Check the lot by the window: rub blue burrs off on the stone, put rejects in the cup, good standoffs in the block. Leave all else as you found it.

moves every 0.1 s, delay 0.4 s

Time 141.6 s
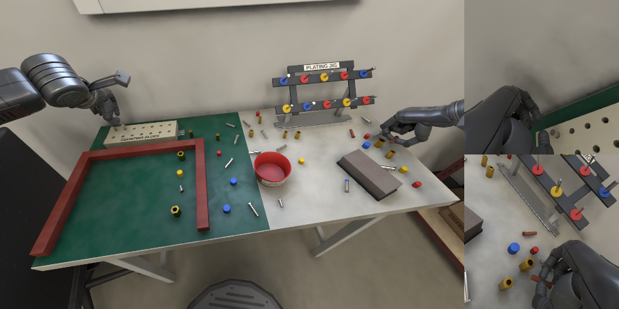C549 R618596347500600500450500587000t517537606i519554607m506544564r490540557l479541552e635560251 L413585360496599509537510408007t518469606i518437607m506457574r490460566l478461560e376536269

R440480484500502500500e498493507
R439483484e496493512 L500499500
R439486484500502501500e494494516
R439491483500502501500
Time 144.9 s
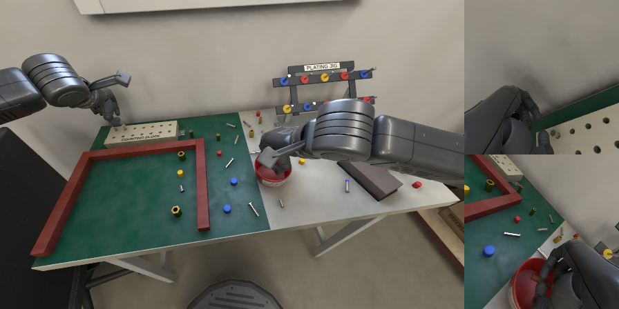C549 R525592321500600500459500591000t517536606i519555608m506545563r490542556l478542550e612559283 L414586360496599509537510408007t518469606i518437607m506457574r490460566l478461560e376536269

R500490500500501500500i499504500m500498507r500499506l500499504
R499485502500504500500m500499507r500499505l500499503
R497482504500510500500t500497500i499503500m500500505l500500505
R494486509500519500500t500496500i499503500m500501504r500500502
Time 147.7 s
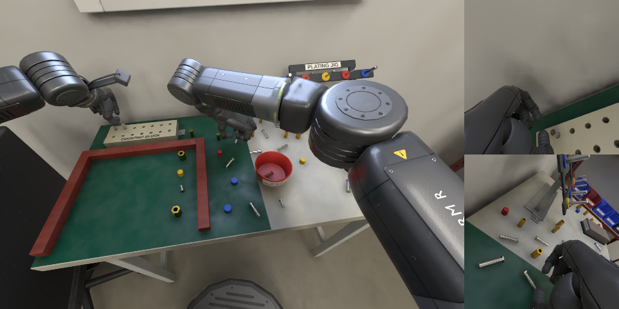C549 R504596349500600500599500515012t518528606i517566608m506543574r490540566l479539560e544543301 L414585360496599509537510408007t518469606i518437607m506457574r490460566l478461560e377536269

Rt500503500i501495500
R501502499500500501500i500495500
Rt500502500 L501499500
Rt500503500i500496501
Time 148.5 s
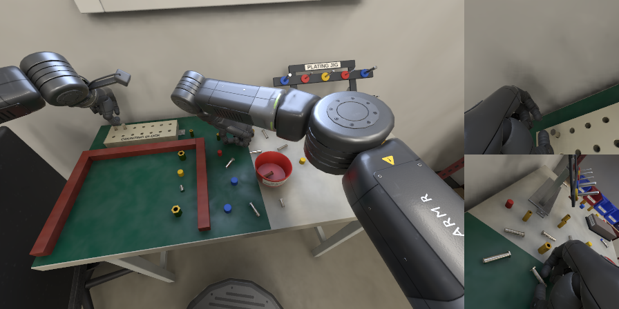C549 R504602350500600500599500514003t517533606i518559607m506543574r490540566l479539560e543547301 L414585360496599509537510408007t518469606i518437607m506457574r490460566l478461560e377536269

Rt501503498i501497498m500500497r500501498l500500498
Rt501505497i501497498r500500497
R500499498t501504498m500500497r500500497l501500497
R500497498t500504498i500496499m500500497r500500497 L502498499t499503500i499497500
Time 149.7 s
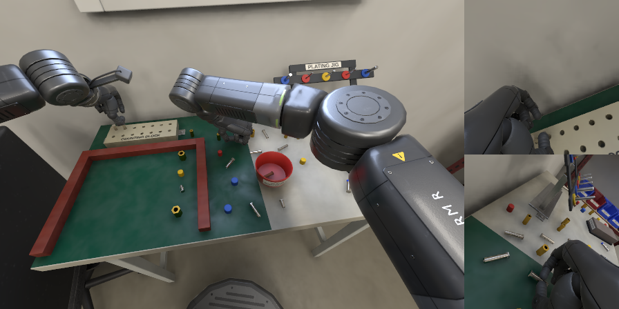C549 R504599350499600504598500521000t517537605i519555607m506544567r490540560l479540554e547544301 L422583359503599511534510406011t517471606i517434607m506456574r490460566l478461560e377535269

R500481497516467515500 L567479489501513480500
R501480497514467516500 L566480489501513480500
R500481497512468518500i501495497r500502499l500500499 L564482490500513481500e515495519
R500482497510468519500 L561485491499512482500e517496521
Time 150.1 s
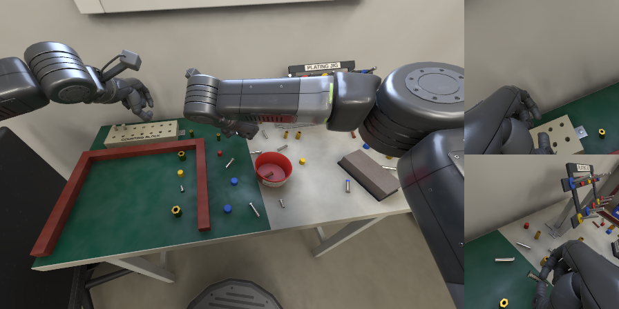C549 R504591350484596524584500555000t518537605i519554607m507544564r490541557l479541552e565537301 L448575356529594514520509402011t517472606i517434607m506456574r490460566l478461560e379533272

R501482498508470518500 L551492493499509486500e516499520
R501484498506474516500 L540500494499506490500e515501518
R500488499504481513500 L525505495
R500492500502487510500 L514505497500501498500
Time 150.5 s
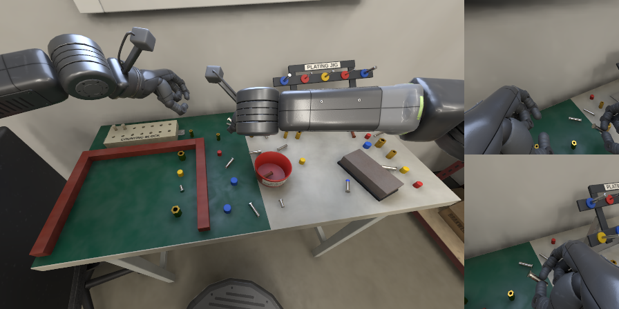C549 R502583350452583528550500586000t518537605i519554607m506545563r490542556l478542551e589537296 L476567352556583507503507400011t517472606i517434607m506456574r490460566l478461560e384531279

R500496500 L505503498
R500498499500498502500
L500499499
hold
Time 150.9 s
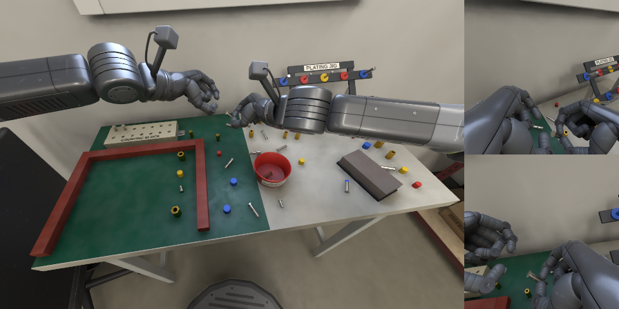C549 R501577349427568512516499599000t518537605i519554607m506545563r490543556l478541551e605544289 L493566350568574500495505400011t517472606i517434607m506456574r490460566l478461560e389531286

hold
hold
hold
hold
R500499499
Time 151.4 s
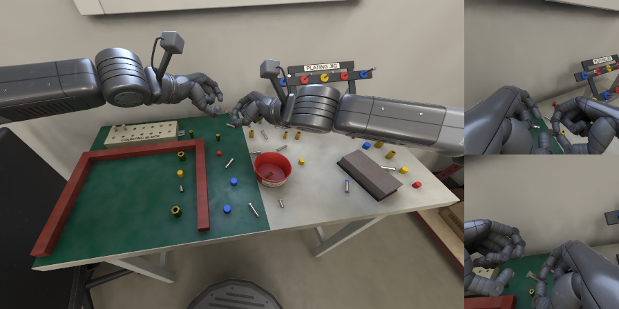C549 R500576349424564508511500599000t518537605i519554607m506545563r490543556l478541551e607545287 L494568350568573500495505400011t517472606i517434607m506456574r490460566l478461560e390532287

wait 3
L502501498500500499500
L504504498500500498500
L506507498500500497500
L507509498
L508509498500500498500
L509508498t500498500i500502500
L507505498t500495500i500505500
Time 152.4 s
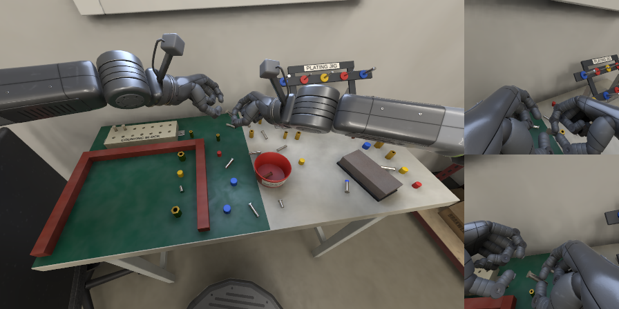C549 R500576349424564508511500599000t518537605i519554607m506545563r490543556l478541551e607546288 L495568350569572500495506400011t517472606i517434607m506456574r490460566l478461560e390533288

L505503498
Li500505500
Rt501504499i501494496 Li501505500
Lt501499500i501505500
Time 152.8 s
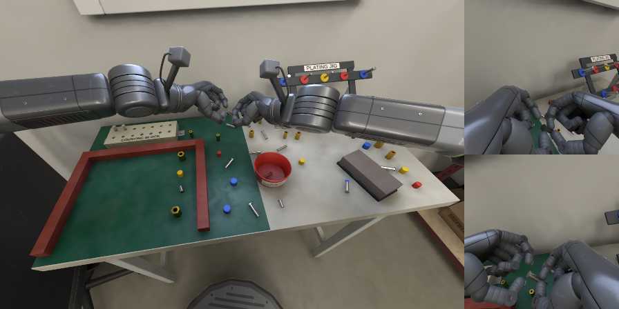C549 R500576349424564508511500599000t518537605i519554607m506545563r490543556l478541551e607545287 L498572349571570500495505400011t517471606i517435607m506456574r490460566l478461560e392535290

Lt501498500i501505500
Lt500497500i500505500
Lt500501500i500501500
Lt500499499i500502498m500500499r500500499l500499499
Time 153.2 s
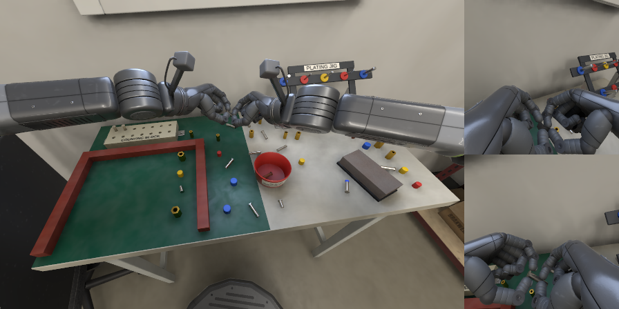C549 R500576349424564508511500599000t518537606i519554607m506545563r490543556l478541551e607545287 L499573349571570500495506400003t517467606i518441608m506456574r490460566l478461560e392536291

Rt501504499i501496498 Lt501496497i501504496m500500497r500500497l501500497
R500499499t500501499i500499499 Li501504497l501499497
Rt500499500i500501500 L500498499t500495498i501505498m500500497r500500497
R500499499 L499498499m500500497r500500497l501500498
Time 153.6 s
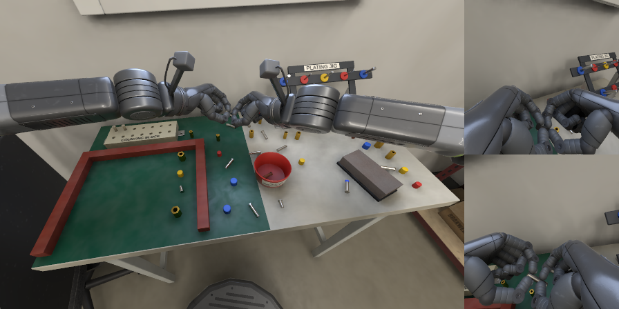C549 R500576349424564508511500599000t518537606i519554607m506545563r490543556l478541551e607545287 L499573349571570500495506400000t518466607i519444609m506456574r490460566l478461560e392536291

Rt500498500i500502500 Lt500495498m500500497r500500497l500500498
R500498499t500497500i500503500 Lt501494498i501505498m500500497r500500497l500500498
Rt500494501i499508500m500500502r500499501l500499501 Lm500500497r500500497l500500498
R503500499m500499506r500499502 L498496499m500500497l500499498
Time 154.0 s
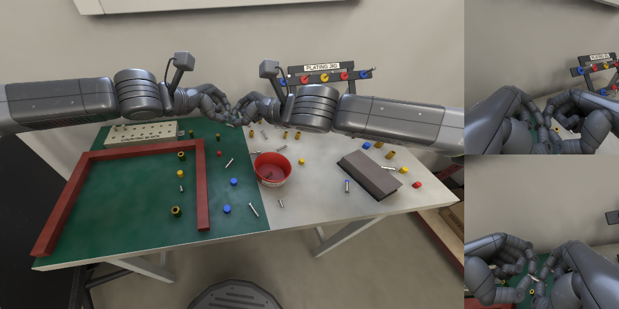C549 R500576349424564508511500599000t518536606i519554607m506545563r490543556l478541551e606545288 L499573349571570500495505400000t518465605i519445607m506456571r490460563l479460557e392536291

R505502498t500498500i499505500r500498506l500499504 L496494499i501506497m500500497r500499498l500499498
R507502497t499500499m500500506r500499504 L494493500
R509500495500501499500m500500506r500497504l501499506 L492494500500499501500m500499498l500499498
R513499488499505495500r500498504e507490494 L482497502501498504500t501494497i500505497r499499499e493494491
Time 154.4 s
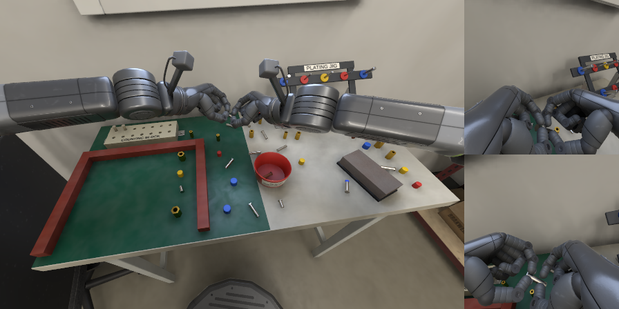C549 R500576349424564508511500599003t518533606i519557607m506545563r490543556l478541551e606545288 L499573349571570500495505400000t517464606i519446608m506456568r490460560l479460554e392536290

R518500478498510490500t500498500i499502500l501499504 L470500504501498508500
R521502465496517483500m500500501 L456505506501496513500t500496499i500504499r500499499
R522505455493522479500r500501501 L447509508501495516500r500498499
R515503467495516484500i500501500r500501501e487476505 L463507505501497512500
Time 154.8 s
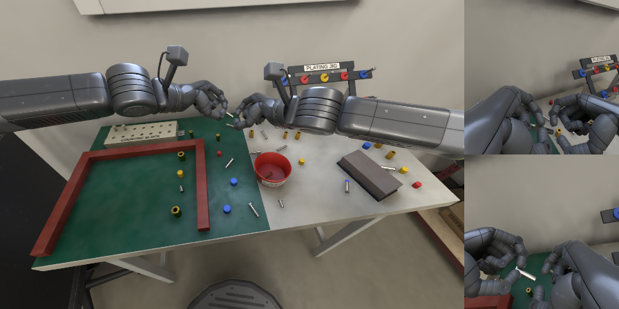C549 R503577348424564509511500599008t518530606i518563607m506544571r490541561l478540556e608546286 L496571349571570501495506400000t518464606i520446608m506456564r490459557l478459552e390535289

Rr500501501 Lt501495498i501504498
R502501498 L500500500i501505498
Li501504498m500499499
Lt500498499i500501499m500499500
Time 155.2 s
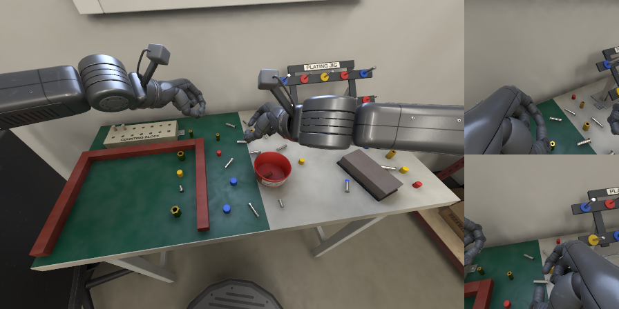C549 R511579336442579519532501595011t518529606i517565608m507543574r490539565l479539559e608538285 L480573352559581505500506400000t518461605i519450607m506455563r490458556l478459551e384534281

Lm500501502r500501502l501500502
Rt500501500i500499500 Lm500501503
R505498500 L505502499500500502500t500500499i500499500m500501504r500502502l500500502
R512497501500499499500t500500501 L511506499500500505500t500505500i499493500m500501505r500501504l500500503
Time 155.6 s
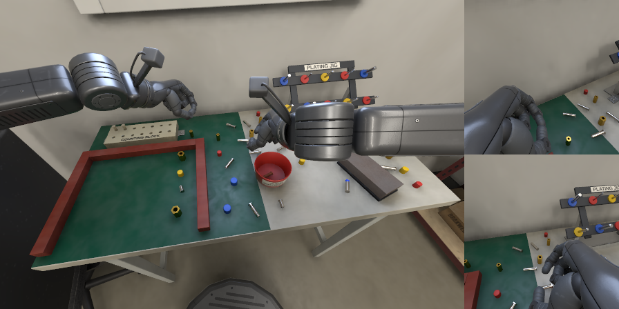C549 R514580333448583521538500593011t518529606i518566608m507543574r490540566l479539560e607535285 L475575353555583505500506400000t518461606i520450607m506455563r490457556l478459551e384534280

R523495503499498497500t500501500i500499500 L522512498499499511500t500508501i499488501m500500503r500501504l501502505
R534492504498497495500t500503499i500497499m500500499r500500499l500501499 L532517498499499516500t500508501i498489501m500502505l500501504
R545490506498496494500t500500499i500499500l500500499e528495471 L543524498498499521500r500500502l500500503e555477541
R552489507498495493500t500500501m500500501r500500501l500500501e530495466 L549528498498498525500m500500505r500500502l500500502
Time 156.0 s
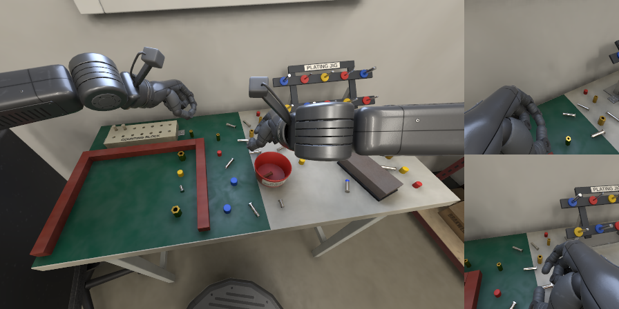C549 R514579333448583521538500593011t518529606i518565608m507543574r490540566l479539560e607535285 L476575353554584506500507400000t518461606i520449607m506456566r490458558l479459553e384534281

R551489507498494493500t500499501r500500501l500500501 L548528497498498525500r500500502
R546489506498495493500 L543525497498498522500m500499501r500500502
R534492504498496495500 L532520498498498517500m500499500r500500502l500501501
R522493503499498496500 L522512498499499512500
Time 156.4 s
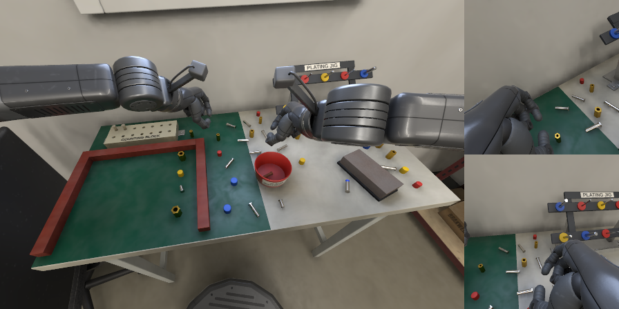C549 R527577335453586517534500594008t518531606i518563607m507543573r490540565l479539559e616534277 L487583352536593504500504400007t517469606i518437608m506458572r490459562l478460557e398528293

R510496501 L511506498499500506500
R503497500500499499500
L499500500500500500500
R499499499 L499499500
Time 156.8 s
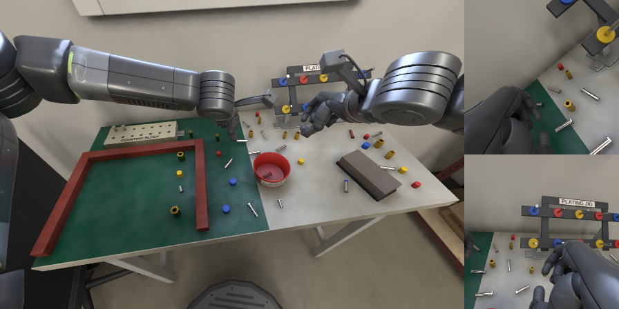C549 R545574338459591512527500596009t518530607i518564608m507543574r490540566l478539560e625534266 L503594352505600501502501400008t518470606i518436608m506457574r490459565l479460559e426523306

hold
hold
hold
R497498499 L498499499
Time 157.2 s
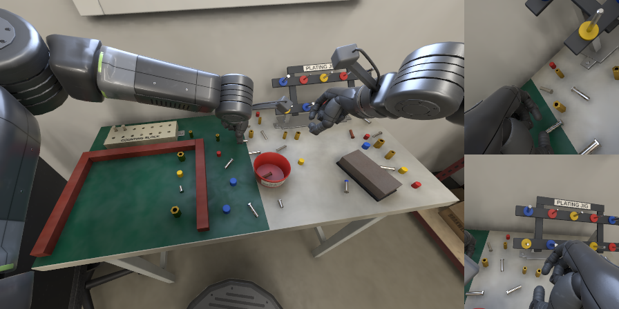C549 R548573339461591510526500597009t518530607i518564608m507543574r490540566l478539560e626534264 L506596352500600500502500400009t518470606i518436608m506456574r490459566l478461560e432523308

hold
hold
hold
L499503500
L499508500
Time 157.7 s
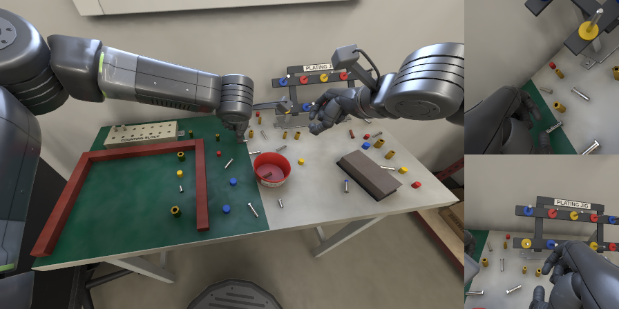C549 R548573338461591510526500597009t518530607i518564608m507543574r490540566l478539560e626534264 L506596352500600500502500400009t518470606i518436608m506456574r490459566l478461560e432523308

L499513499
L499515499t500497500i500503499
L499513499t500495500i501506500
L499507499
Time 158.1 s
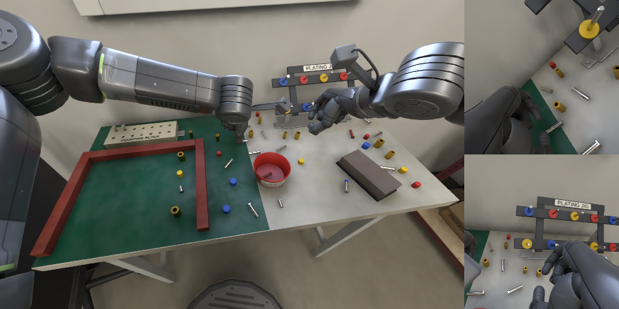C549 R548573338461591511526500597009t518530607i518564608m507543574r490540566l478539560e626534264 L505597352500600500502500400009t518470606i518436608m506456574r490459566l478461560e432523308

L499502499i501505500
Li501505500
L499500499t500499500i500505500
Lt500498500i500505500
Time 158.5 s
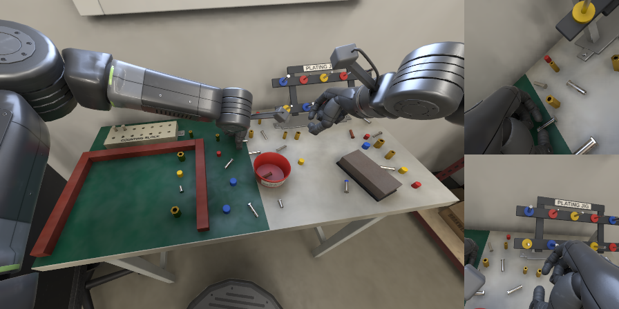C549 R548573338461591510526500597009t518530607i518564608m507543574r490540566l478539560e626534264 L505603352500600500502500400003t518466606i518440608m506456574r490459566l478461560e433527309

Lt500501500i500501500
Lt500499499i500502499
Lt501496497i501504497m500500497r500500497l501500497
Lt501495497i501505497
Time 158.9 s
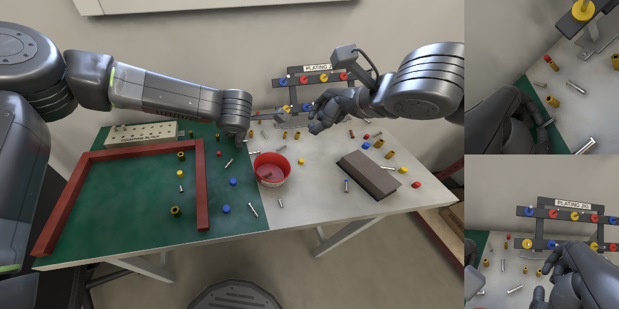C549 R548573338461591511526500597009t518530607i518564608m507543574r490540566l478539560e626534264 L505603352500600500502500400000t517465607i519445608m506456574r490459566l478461560e433527310

L499498499m500500497r500500497e501496499
L499495499500501500500t500495498i501505498m500500497r500500497l501499497
L498491500500503500500m500500497
R498498499t500499500i500502500 L496488501501506500500m500500497r500500497l500500498
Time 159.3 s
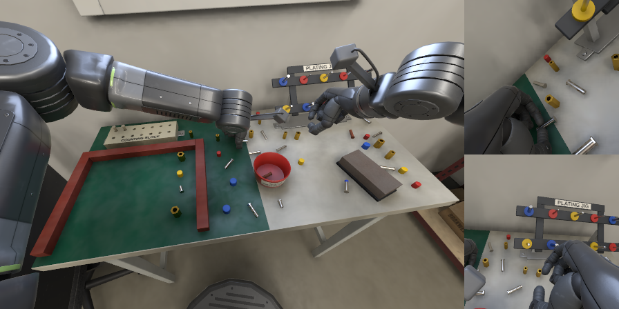C549 R548573338461591510526500597009t518530607i518564608m507543574r490540566l478539560e626534264 L505603352500600500502500400000t518464606i519446607m506456572r490459564l479461558e433527310

R490498501501500501500 L493487503501514500500i501506497m500500497r500500497l500500498
R480497503502499503500i500501500 L489488505500523500500
R464495507503497506500t500499500e486496519 L484489508499531499500t501495498m500500497r500499498l500499498
R451494510504496509500e480497526 L481490509500537499500
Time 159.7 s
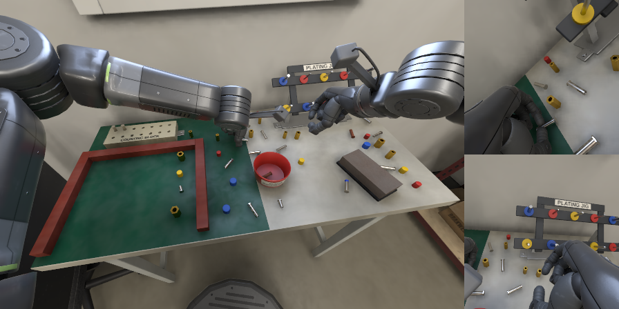C549 R548573338461591510526500597009t518530607i518564608m507543574r490540566l478539560e626534264 L505601352500600500499500400000t517464605i519447608m507456568r490460561l479460555e432525309

R444493512505496511500e476501530 L481491510500538499500
R444493513505496512500e475505530 L483491509501536500500m500499498r499499499l500499499
R447493512505496511500e474504528 L485491508501534500500
R452494510504497510500 L486492507501534500500e483528499
